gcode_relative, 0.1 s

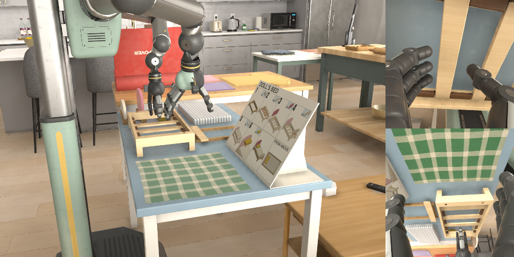R 314 -300 228, 1 26 -97, -100 1 0, 126, tips 0 -75 145, 23 74 147, 0 74 147, -23 74 147. L 288 149 105, 0 -5 -100, 3 -100 5, 48, tips 0 33 145, 23 -32 147, 0 -32 146, -23 -32 146. Base. Camera 15 -1417 534, 26 92 -31, 96 -28 -3

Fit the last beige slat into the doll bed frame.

T2 G91 G1 X7.5 Y-3.7 Z0.4 A0.0 B0.0 C3.8 S65.8
T2 M100 (thumb) 0.0 0.9 0.0
T2 M100 (index) 0.0 -1.3 0.0
T2 M100 (middle) 0.0 -1.6 0.0
T2 M100 (ring) 0.0 -1.3 0.0
